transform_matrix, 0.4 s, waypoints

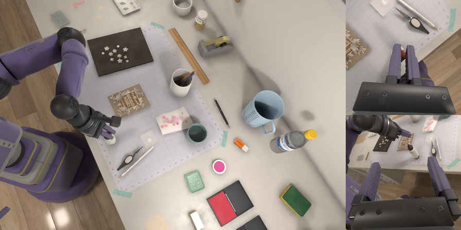R 328 -116 1075, 32 91 -26, 84 -40 -37, 68. L 397 149 922, 52 -2 -85, -3 -100 0, 7. Camera 560 30 1627, 0 32 -95, 95 29 10
right matrix: 0.444 0.837 0.321 0.328 0.097 -0.401 0.911 -0.116 0.891 -0.373 -0.259 1.075; gripper: 0.068
left matrix: 0.851 -0.030 0.524 0.397 -0.024 -1.000 -0.018 0.149 0.524 0.003 -0.851 0.922; gripper: 0.007

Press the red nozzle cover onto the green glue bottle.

right matrix: 0.443 0.836 0.322 0.328 0.097 -0.402 0.910 -0.116 0.891 -0.372 -0.260 1.075
left matrix: 0.857 -0.028 0.515 0.375 -0.022 -1.000 -0.018 0.149 0.515 0.004 -0.857 0.910; gripper: 0.005
